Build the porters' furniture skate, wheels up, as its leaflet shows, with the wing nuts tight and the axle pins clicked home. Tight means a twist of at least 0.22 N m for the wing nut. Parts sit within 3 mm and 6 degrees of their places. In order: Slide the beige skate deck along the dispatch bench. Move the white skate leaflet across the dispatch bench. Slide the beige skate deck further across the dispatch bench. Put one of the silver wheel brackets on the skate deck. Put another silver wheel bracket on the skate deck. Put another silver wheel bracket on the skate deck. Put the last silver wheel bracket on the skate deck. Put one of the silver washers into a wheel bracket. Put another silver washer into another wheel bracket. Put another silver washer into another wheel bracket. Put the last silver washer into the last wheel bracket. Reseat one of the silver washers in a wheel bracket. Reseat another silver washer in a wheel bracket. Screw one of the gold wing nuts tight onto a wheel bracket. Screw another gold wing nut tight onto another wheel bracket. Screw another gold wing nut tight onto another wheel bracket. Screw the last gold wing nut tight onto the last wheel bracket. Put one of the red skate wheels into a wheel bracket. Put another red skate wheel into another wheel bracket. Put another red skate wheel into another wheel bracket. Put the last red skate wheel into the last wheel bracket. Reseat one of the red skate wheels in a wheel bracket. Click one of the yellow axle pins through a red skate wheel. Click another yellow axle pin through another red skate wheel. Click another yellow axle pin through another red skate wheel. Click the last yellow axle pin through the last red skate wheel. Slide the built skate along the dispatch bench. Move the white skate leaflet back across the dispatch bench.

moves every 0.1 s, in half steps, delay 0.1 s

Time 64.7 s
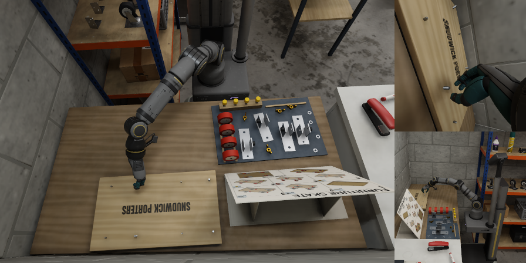C564 R432706300459589482533496406017t512524604i519554606m503554605e486655396

R499502497499500502500
hold
R500500500
hold
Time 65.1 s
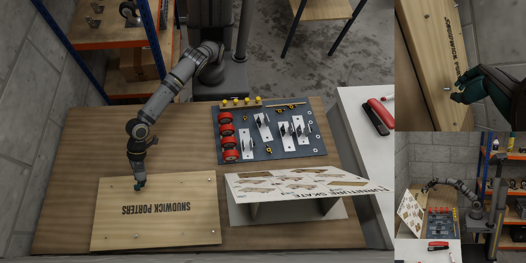C564 R432707300458589481533495406016t512525605i518553606m503554605e486655395

hold
R500512500
R500524500
R499534502
R499534506
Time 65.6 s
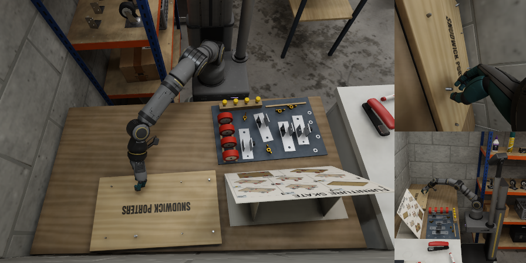C564 R432709300458589481533495406016t512525605i518553606m503554605e486655395

R496526512
R495514518
R494506524
R493502530
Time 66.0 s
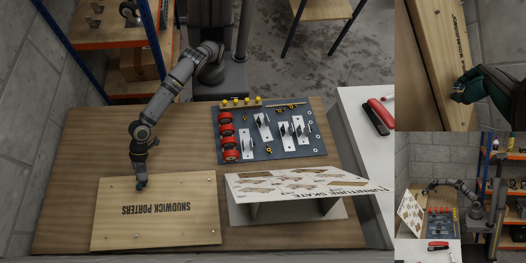C564 R432712302458588481533495406018t512525605i518555606m503555606e485654396

R491502538e506476519
R489502546i500497499m501495499
R489502555i499494498m501491497
R487502563i499491498m502486496
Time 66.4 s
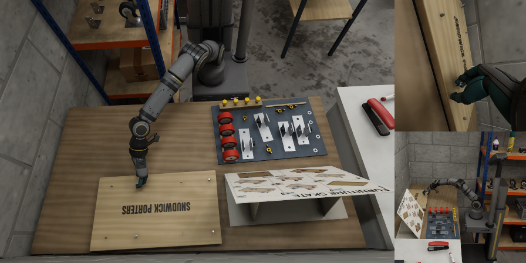C564 R431712305458588480533495406025t512525605i518558606m502566608e486652398

R493500566503498499500i500498500m503482495
R490498562m501496499
R491500561i500501500m500502501
R490500562
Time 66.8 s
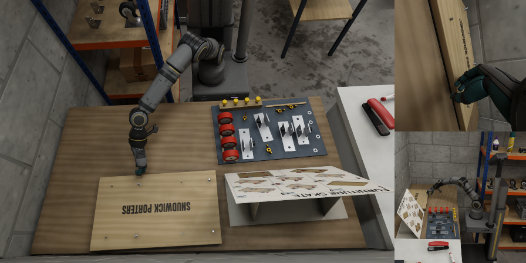C564 R429713317458589481533496406015t512525605i518553605m504551604e486645405

R490500562
R488500562
R488500562m500501500
R488498562
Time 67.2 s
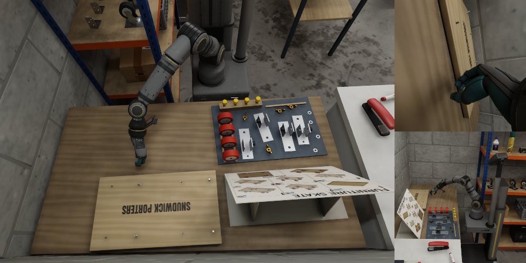C564 R428713325458589481533496406016t512525605i518553605m504553605e486642410

R489498560
R490500558
R494500542
R496500525
